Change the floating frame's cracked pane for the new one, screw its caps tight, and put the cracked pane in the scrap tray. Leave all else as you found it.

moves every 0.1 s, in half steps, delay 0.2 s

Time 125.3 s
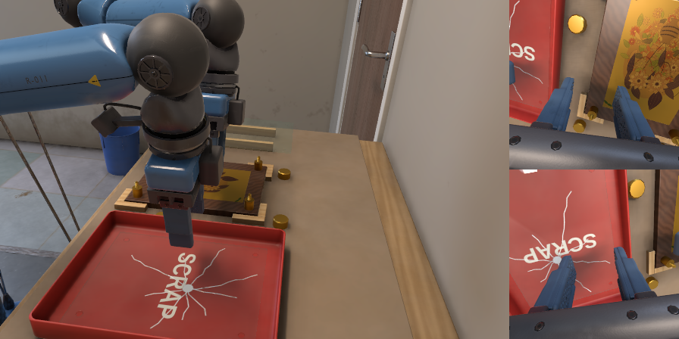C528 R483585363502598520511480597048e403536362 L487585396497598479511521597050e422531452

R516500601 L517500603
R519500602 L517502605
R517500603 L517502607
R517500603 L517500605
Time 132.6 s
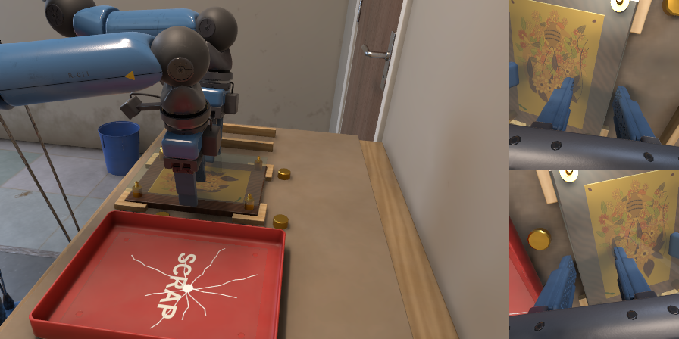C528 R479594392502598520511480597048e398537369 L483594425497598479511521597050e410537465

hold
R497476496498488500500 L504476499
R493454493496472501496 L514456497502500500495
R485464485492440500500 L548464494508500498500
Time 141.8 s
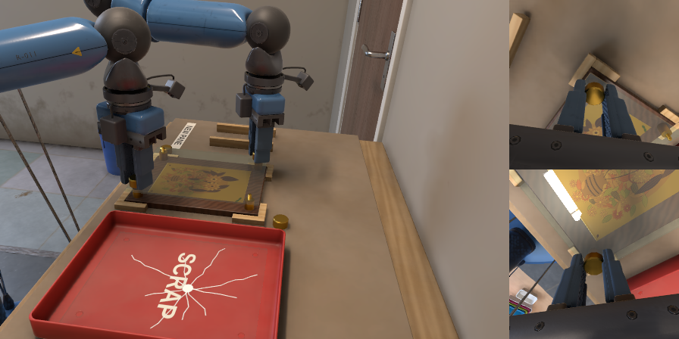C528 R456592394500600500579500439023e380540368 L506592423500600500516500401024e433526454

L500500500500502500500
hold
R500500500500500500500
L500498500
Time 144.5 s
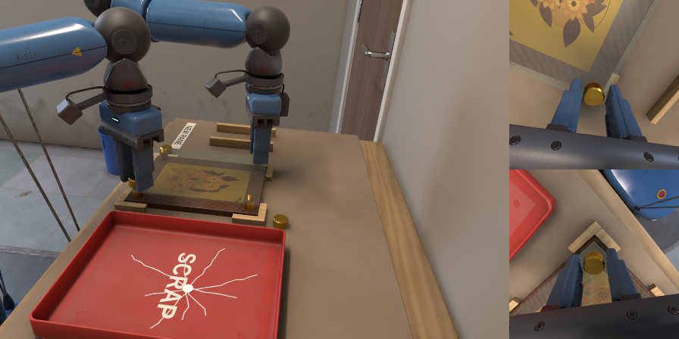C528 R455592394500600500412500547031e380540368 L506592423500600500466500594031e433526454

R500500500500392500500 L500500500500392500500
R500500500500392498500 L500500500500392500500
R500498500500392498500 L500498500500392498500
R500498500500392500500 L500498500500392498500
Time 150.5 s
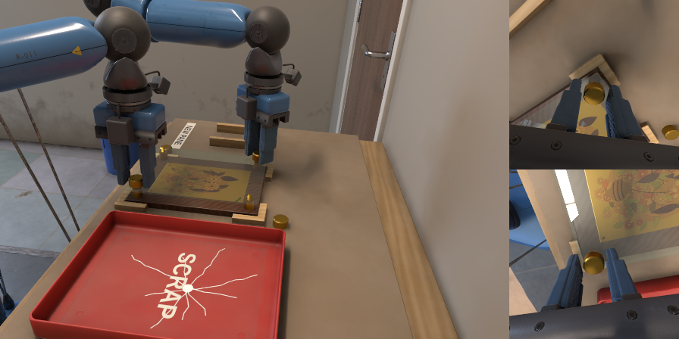C528 R455592394500600500600500505032e380540368 L506592423500600500577500436032e433526454

R500500500500392500500 L500500500500392500500
R500498500500392500500 L500500500500392500500
R498498500500392500500 L500498500500392500500
R498500500500392500500 L500498500500392500500
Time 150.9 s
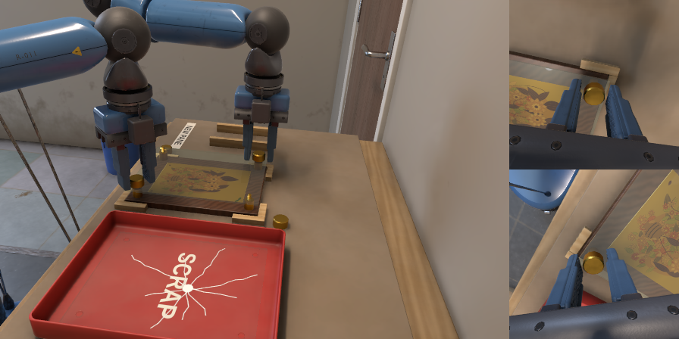C528 R455592394500600500564500577032e380540368 L506592423500600500599500513032e433526454

R500500500500392500500 L498500500500392500500
R500500500500392500500 L498500500500392500500
R500500500500392500500 L500500500500390500500
R500500500500392500500 L500498500500392500500
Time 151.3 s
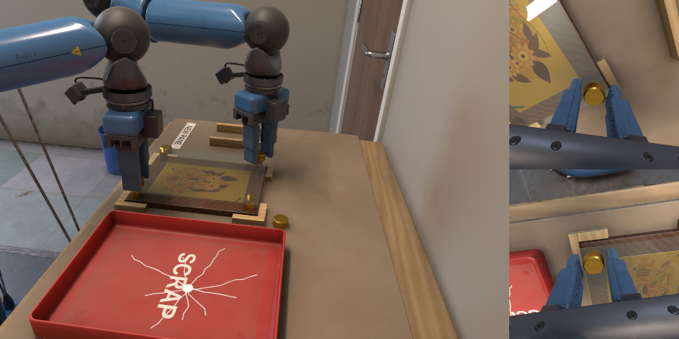C528 R455592394500600500486500599032e380540368 L506592423500600500557500582032e433526454

R500498500500392500500 L500498500500392500500
R500498498500392500500 L500500500498392500500
R500500500500392500500 L500500500498392500500
R498500500500392500500 L500500500500392500500
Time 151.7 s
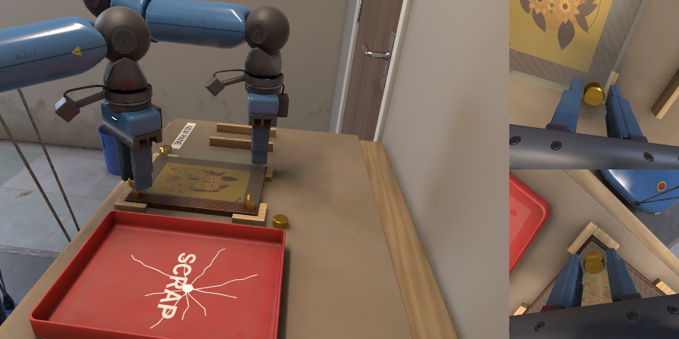C528 R455592394500600500417500556032e380540368 L506592423500600500477500597032e433526454

R500500500500392500500 L500500500500392500500
R500500500500392498500 L500498500500392500500
R500498500500392498500 L500498500500392500500
R498498500500392500500 L500498500500392500500
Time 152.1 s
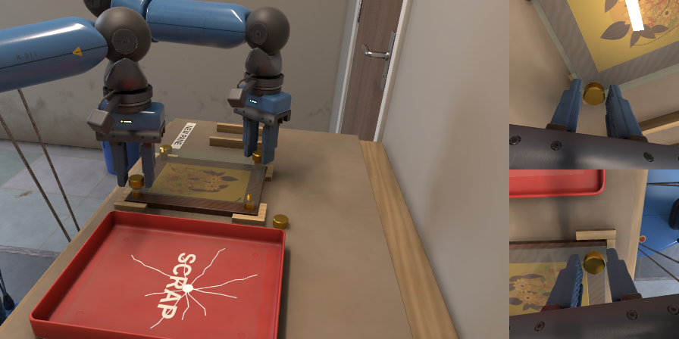C528 R455592394500600500403500476032e380540368 L506592423500600500412500548032e433526454

R500500500500392500500 L498500500500392500500
R500500500500392500500 L500500500500392500500
R500500500500398500483 L500500500500398500483
R500500500500430500500 L500500500500430500500
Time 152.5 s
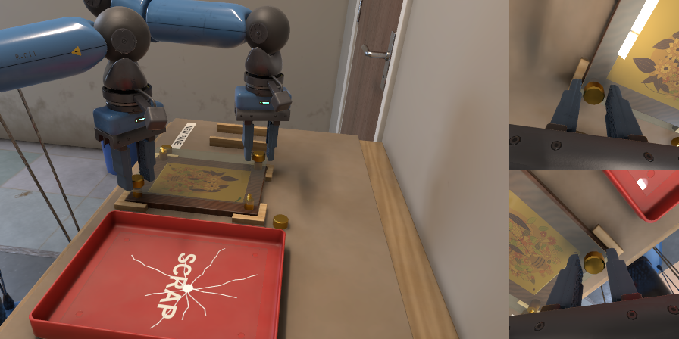C528 R455592394500600500461500408032e380540368 L506592423500600500409500458032e433526454

R500500500500466500500 L500500500500466500500
R500498500500488500500 L500498500500488500500
hold
hold
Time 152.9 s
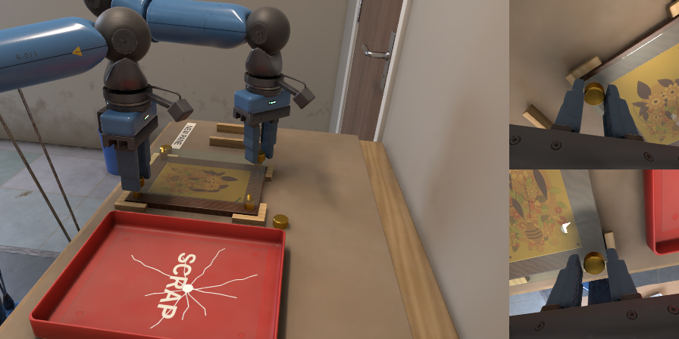C528 R455592394500600500485500401024e380540368 L506592423500600500422500437024e433526454

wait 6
R500498500500526498500 L500496500500526500500
R500498500500556498500 L500496500500556500500
R498500500500582500500 L498496500500582500500
R498500500500600500500 L498498500500600500500
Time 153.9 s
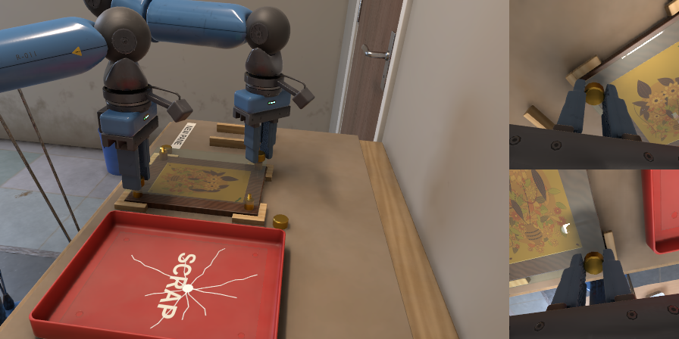C528 R456592394500600500471500404024e380540368 L506592423500600500414500449024e433526454

R498500500500606500500 L498498500500606500500
R498500500500608500500 L498498500500608500500
R498500500500608500500 L498498500500608500500
R498500500500608500500 L498498500500608500500
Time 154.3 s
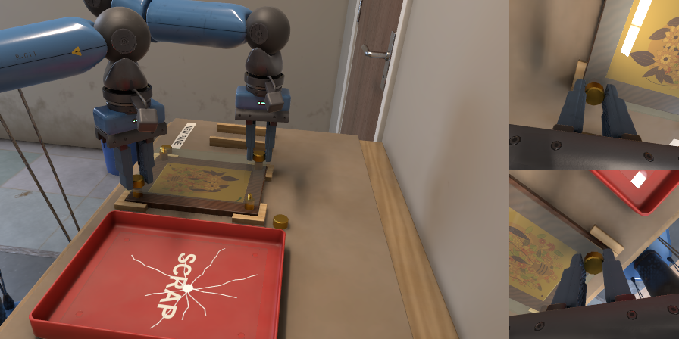C528 R456592394500600500413500450024e380540368 L506592423500600500402500522024e433526454

R498500500500608500500 L498498500500608500500
R498500500500608500500 L498498500500608500500
R498500500500608500500 L498498500500608500500
R498500500500608500500 L498498500500608500500
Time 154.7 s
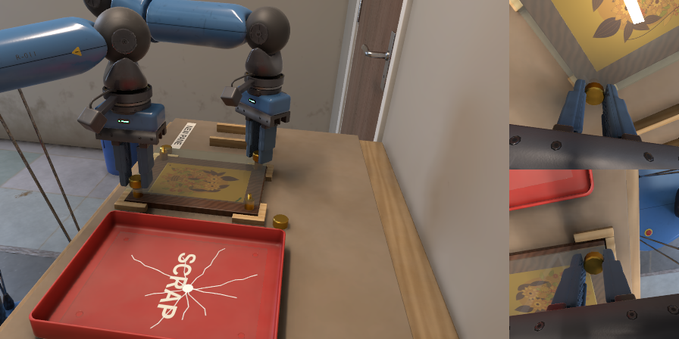C528 R455592394500600500405500531024e380540368 L506592423500600500451500587024e433526454

R498500500500608500500 L498498500500608500500
R498500500500608500500 L498498500500608500500
R500500500500608500500 L498496500500610500500
R500500500500608500500 L498496500500610500500
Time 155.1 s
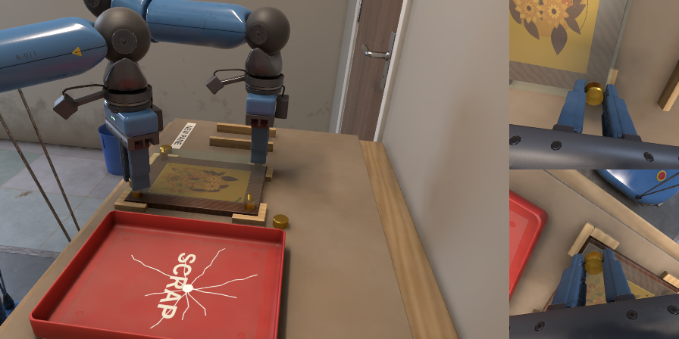C528 R455592394500600500459500591024e380540368 L506592423500600500531500595024e433526454

R500500500500608500500 L498498500500608500500
R500500500500610500500 L498498500500608500500
R500500500500608500500 L498496500500608500500
R500498500500608500500 L498496500500608500500
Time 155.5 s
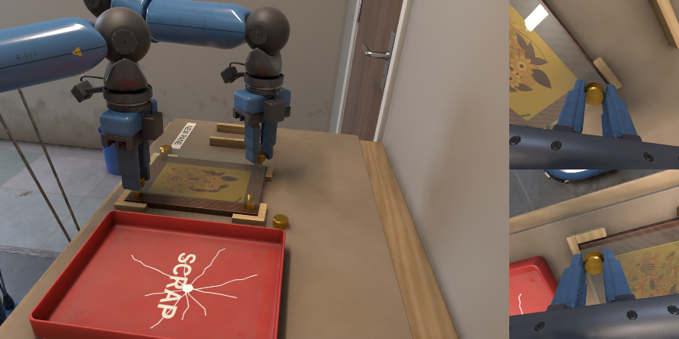C528 R455592394500600500540500592024e380540368 L506592423500600500592500540024e433526454

R500500500500608500500 L498496500500608500500
R498500500500608500500 L498496500500608500500
R498500500500608500500 L498496500500608500500
R498500500500608500500 L498498500502608500500
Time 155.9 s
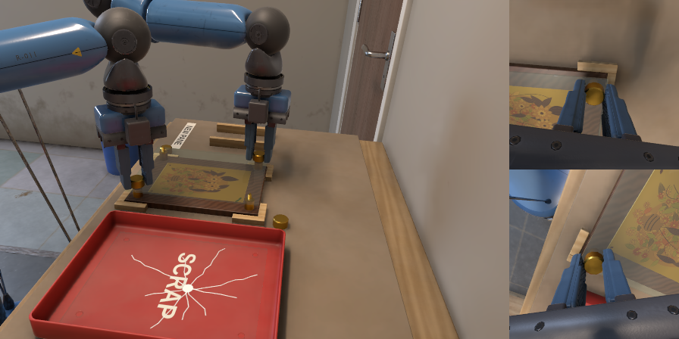C528 R455592394500600500595500532024e380540368 L506592423500600500591500459024e433526454

R498500500500608500500 L498498500500608500500
R498498500500602500510 L498496500500602500510
R498498500500570500508 L498496500500570500508
R500498500500536500500 L500496500500534500500
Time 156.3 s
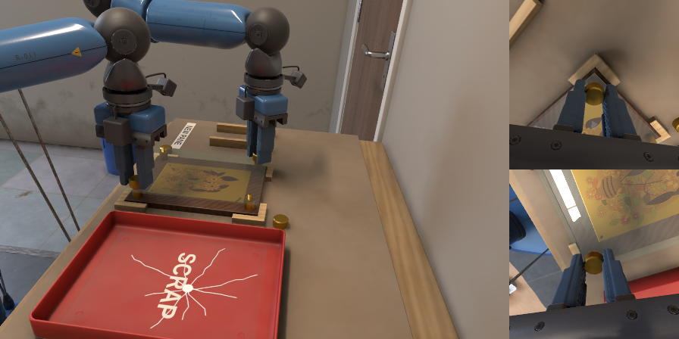C528 R455592394500600500588500452024e380540368 L506592423500600500532500405024e433526454

R500498500500514500500 L500498500500512500500
hold
hold
R500500500 L500500500500500500500
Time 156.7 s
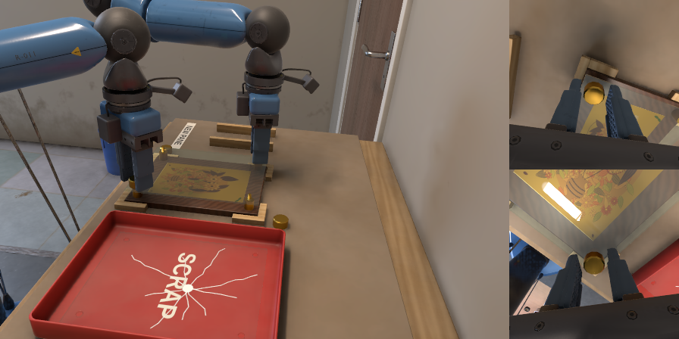C528 R455592394500600500573500431032e380540368 L506592423500600500507500400032e433526454

hold
hold
hold
R498500500500472500500 L498498500500472500500
R500500500500442500500 L500498500500442500500
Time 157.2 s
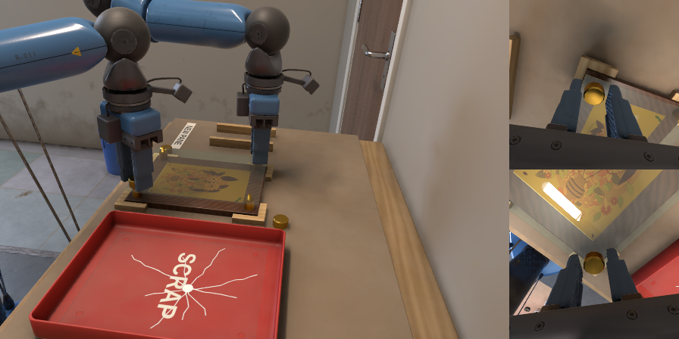C528 R455592394500600500573500431032e380540368 L506592423500600500507500400032e433526454

R500500500500418500500 L500500500500420500500
R500500500500402500500 L500500500500402500500
R500500500500394500500 L500500500500394500500
R500498500500392500500 L500500500500392500500
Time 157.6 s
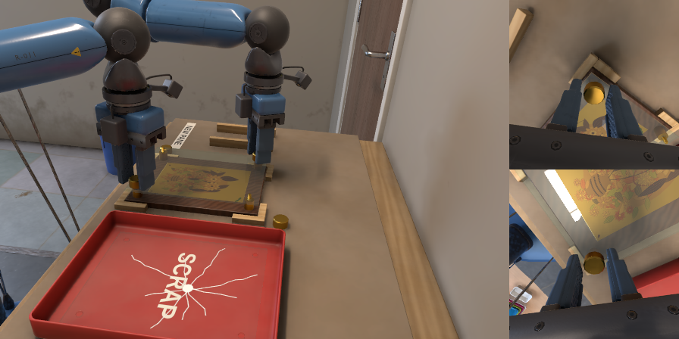C528 R455592394500600500597500474032e380540368 L506592423500600500553500415032e433526454

R500498500500392500500 L500498500500392500500
R500500500500392500500 L500498500500392500500
R500500500500392500500 L500500500500392500500
R500498500500392500500 L498500500500392500500
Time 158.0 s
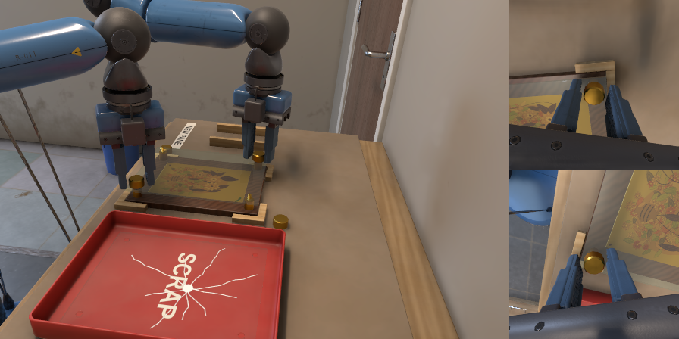C528 R455592394500600500584500554032e380540368 L506592423500600500598500482032e433526454

R500498500500392500500 L498498500500392500500
R498500500500392500500 L500500500500392500500
R498500500500392500500 L500500500500392500500
R500500500500392500500 L500500500500392500500
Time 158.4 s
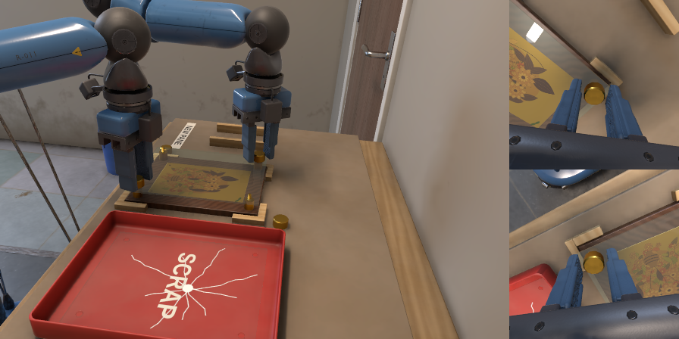C528 R455592394500600500517500599032e380540368 L506592423500600500579500561032e433526454

R500500500500392500500 L500500500500392500500
R500500500500392500500 L500498500500392500500
R500500500500392500500 L500498500500392500500
R500498500500392500500 L500500500500392500500
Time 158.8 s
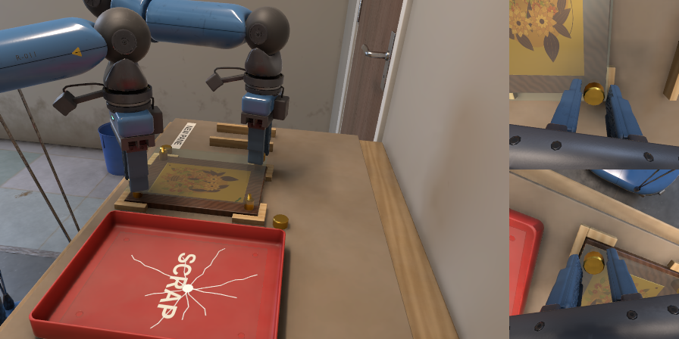C528 R455592394500600500438500578032e380540368 L506592423500600500508500600032e433526454

R500498500500392500500 L500500500500392500500
R500500500500392500500 L500498500500392500500
R500500500500392500500 L500498500500392498500
R500500500500392500500 L500500500500392498500
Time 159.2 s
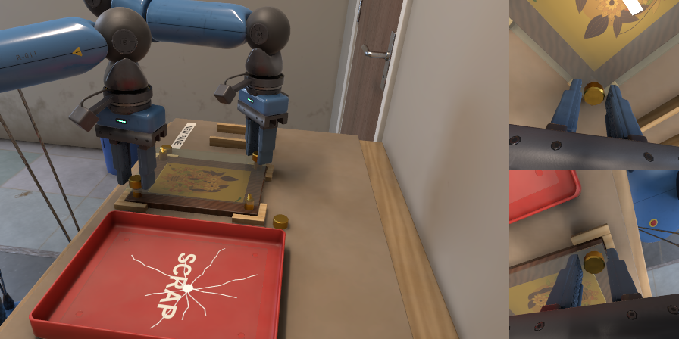C528 R455592394500600500400500507032e381540368 L506592423500600500431499573032e433526454

R498500500500392500500 L498500500500392500500
R498500500500392500500 L498500500500392500500
R500498500500392500500 L500500500500392500500
R500498500500398500483 L500500500500398500483
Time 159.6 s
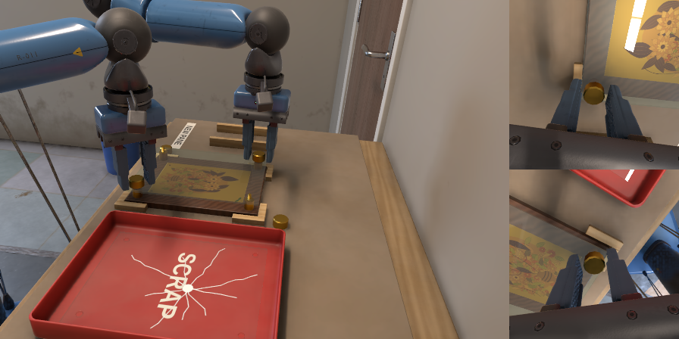C528 R455592394499600500428499431032e380540368 L506592423500600500400500498032e433526454

R500500500502430500500 L500498500500430500500
R500500500502466500500 L500498500500466500500
R500500498500488498500 L500500500500488498500
hold
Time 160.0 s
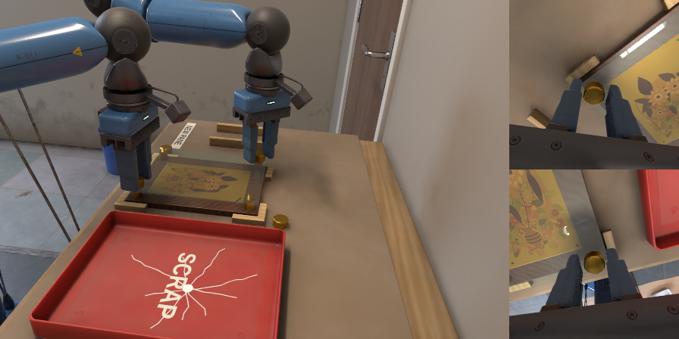C528 R455592394500600500483500401032e380540368 L506592423500600500420500439024e433526454

L500500500500500500500
hold
hold
hold
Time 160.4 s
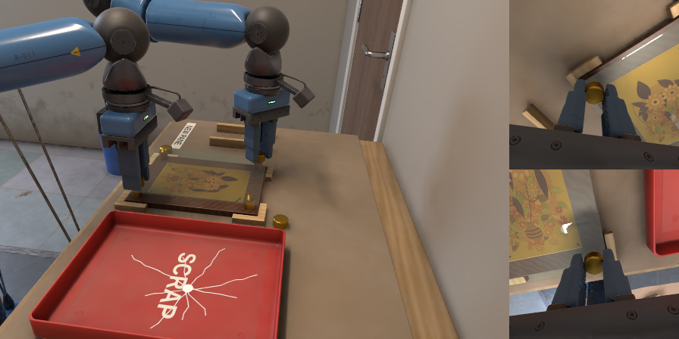C528 R455592394501600500486500401024e380540368 L506592423500600500422500437023e433526454

R498500500500528502500 L500500500500526500500
R498500500500558502500 L500500500500558500500
R498500500500582500500 L500500500500582500500
R498500500500598500500 L500500500500598500500
R498500500500606500500 L500500500500606500500
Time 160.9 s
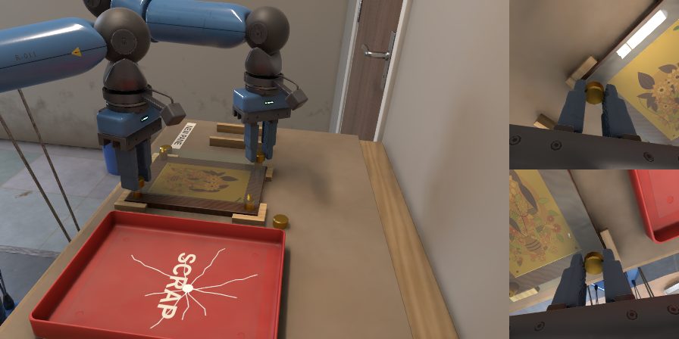C528 R455592394500600500449500414024e380540368 L506592423500600500404500471023e433526454

R498500500500608500500 L500500500500608500500
R498500500500608500500 L500500500500608500500
R500500500500608500500 L498500500500608500500
R500500500500608500500 L498500500500610500500
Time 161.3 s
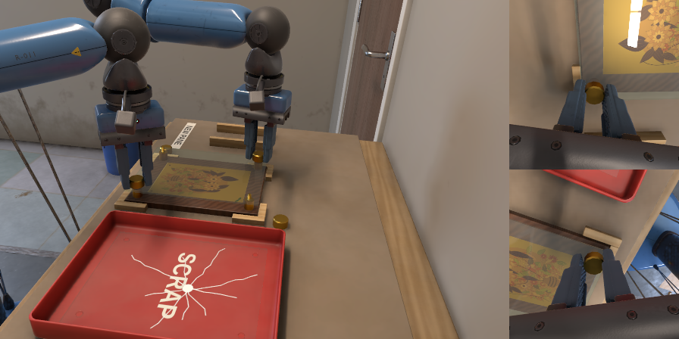C528 R455592394500600500402500479024e380540368 L506592423500600500414500551023e433526454

R500500500500608500500 L498500500500608500500
R500500500502608500500 L498500500500608500500
R500500500502608500500 L498500500500608500500
R500500500500610500500 L498500500500608500500
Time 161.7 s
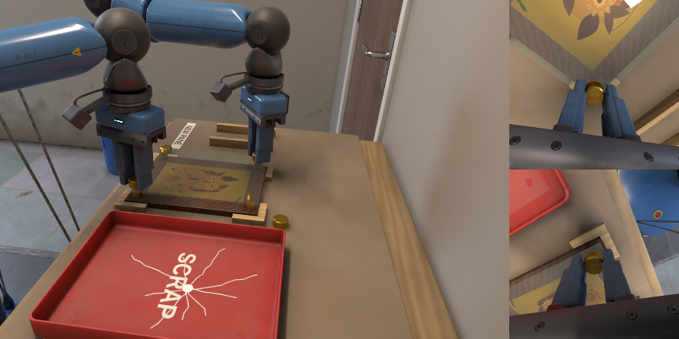C528 R455592394500600500419500558024e380540368 L506592423500600500480500598023e433526454

R500500500500608500500 L498500500500608500500
R500500500500608500500 L498500500500608500500
R500500500500608500500 L498500500500608500500
R500500500500608500500 L498500500500608500500
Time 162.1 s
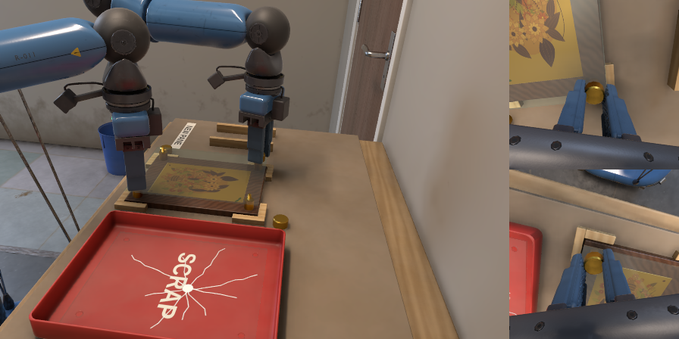C528 R455592394500600500489500599024e380540368 L506592423500600500559500581023e433526454

R500500500500608500500 L498500500500610500500
R500500500500608500500 L498500500500608500500
R500500500500610500500 L498500500500608500500
R500500500500608500500 L498500500500608500500
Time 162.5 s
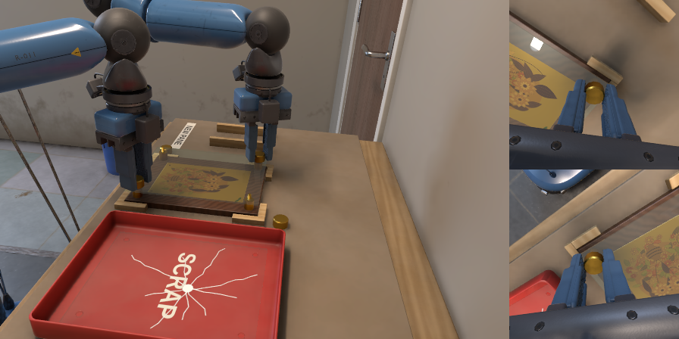C528 R455592394500600500566500575024e380540368 L506592423500600500599500510023e433526454

R500500500500608500500 L498500500500608500500
R500500500500608500500 L500500500500608500500
R500500500500608500500 L500500500500608500500
R500500500500608500500 L500500500500608500500
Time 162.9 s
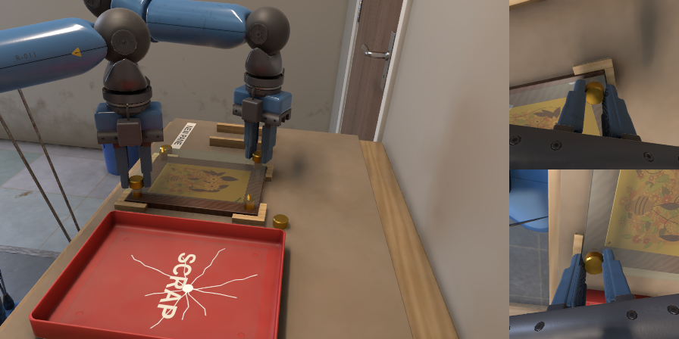C528 R455592394500600500600500501024e380540368 L506592423500600500574500433023e433526454

R500500500500602500510 L500500500500602500510
R500500500500570500508 L500500500500570500508
R500500500500534500500 L500500500500534500500
R500500500500512500500 L500500500500514500500
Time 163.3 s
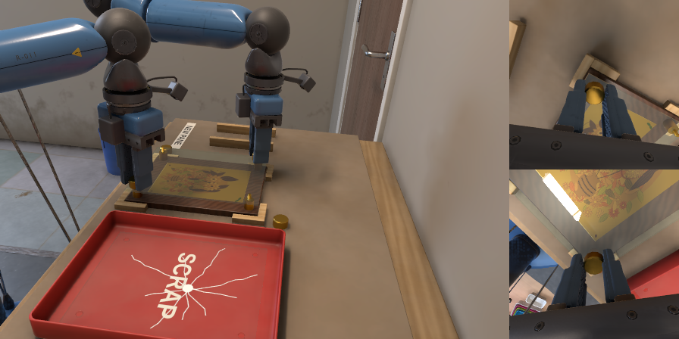C528 R455592394500600500577500436024e380540368 L506592423500600500513500401023e433526454

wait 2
R498498500500500500500
hold
R500500500
hold
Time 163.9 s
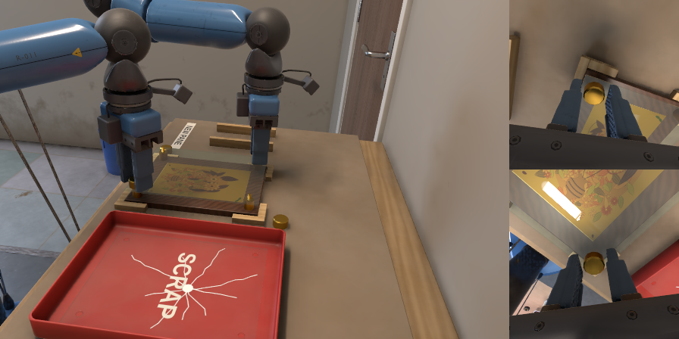C528 R455592394500600500573500431032e380540368 L506592423500600500507500400031e433526454

hold
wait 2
R498500500500474500500 L500498500500472500500
R498500500500444500500 L500498500500442500500
R500498500500418500500 L500500500500418500500
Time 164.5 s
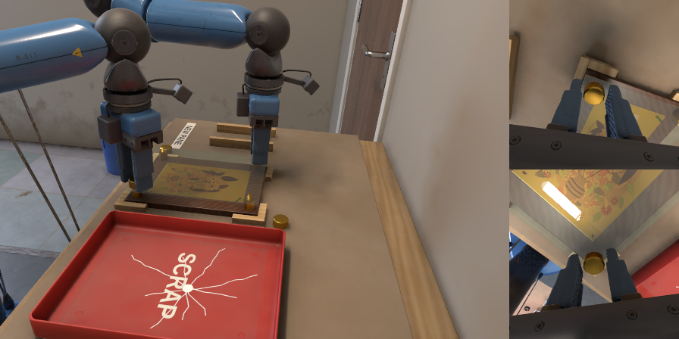C528 R455592394500600500578500438032e380540368 L506592423500600500516500401031e433526454

R500498500500400500500 L498500500500400500500
R500500500500394500500 L498500500500394500500
R500500500500392500500 L500500500500392500500
R500500500500392500500 L500500500500392500500
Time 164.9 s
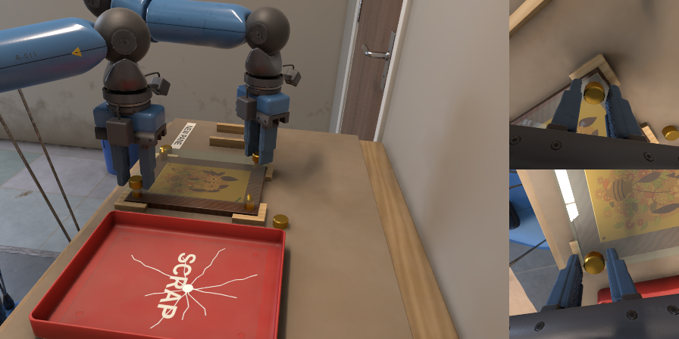C528 R455592394500600500600500505032e380540368 L506592423500600500577500436031e433526454

R500500500500392500500 L500500500500392500500
R500500500500392500500 L500500500500392500500
R498500500500392500500 L500498500500392500500
R498500498500392500500 L500498500500392500500
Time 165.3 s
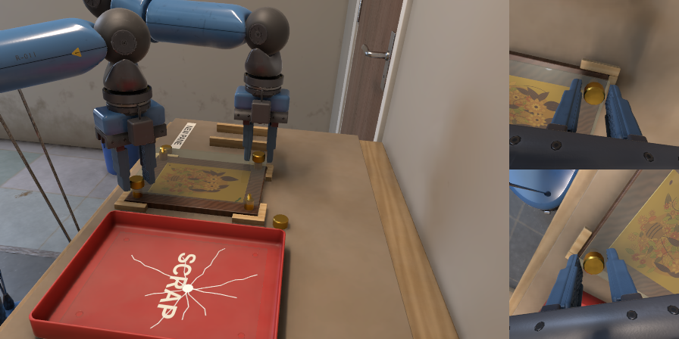C528 R455592394500600500564500577032e380540368 L506592423500600500599500514031e433526454

R500498500500392500500 L498500500500392502500
R500498500500392500500 L498500500500392502500
R500500500500392500500 L500498500500392500500
R500500500500392500500 L500500500500392500500
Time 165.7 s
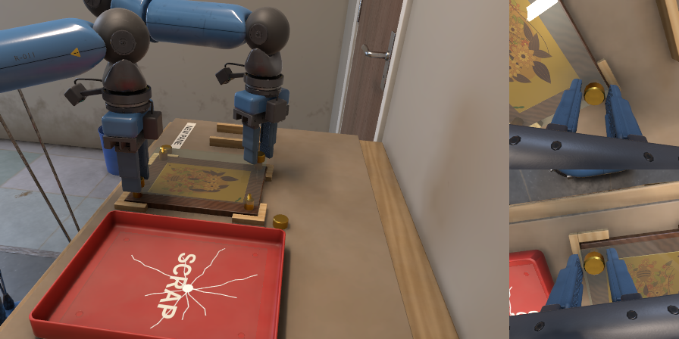C528 R455592394500600500475500597032e380540368 L506592423500600500547500588031e433526454

R500500500500392500500 L500500500500392500500
R500500500498392500500 L500498500500392500500
R500500500498392500500 L500498500500392500500
R500498500500392500500 L500500500500392500500
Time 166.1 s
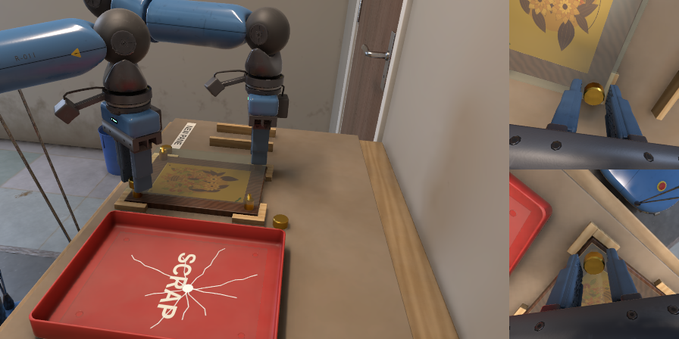C528 R455592394500600500417500556032e380540368 L506592423500600500476500597031e433526454

R500498500500392500500 L500500500500392500500
R498500500500392500500 L500500500500392500500
R498500500500392500500 L500500500500392500500
R500500500500392500500 L500500500500392500500
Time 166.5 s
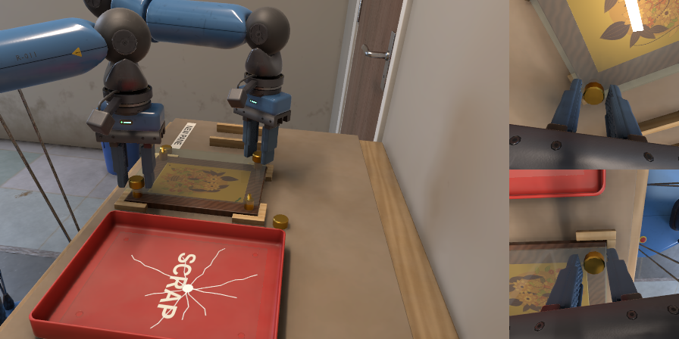C528 R455592394500600500403500476032e380540368 L506592423500600500412500548031e433526454

R500500500500392500500 L500498500500392500500
R500500500500392500500 L500498500500392500500
R500498500500398500483 L500500500500398500484
R500498500500430500500 L498500500500430500500
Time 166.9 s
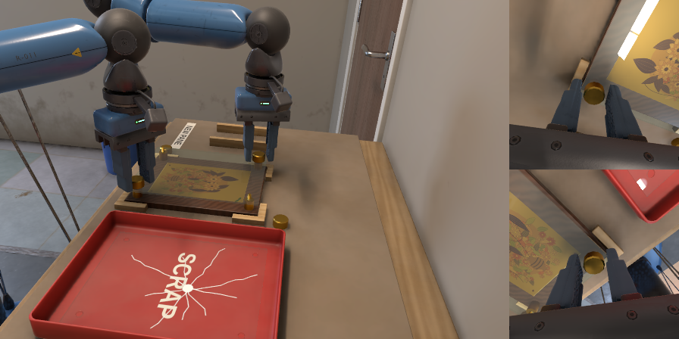C528 R455592394500600500453500412032e380540368 L506592423500600500406500467031e433526454

R500500500500466500500 L498500500500466500500
R500500500500488500500
L500500500500498500500
hold
